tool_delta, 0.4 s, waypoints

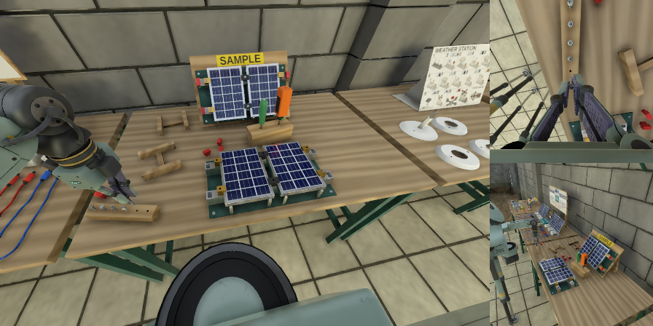R -314 373 217, 0 100 1, 3 -1 100, 8. Base. Head -11 49. Camera 1340, 0 75 66, 100 0 0

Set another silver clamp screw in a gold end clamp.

R395528472500500500498 B500500500
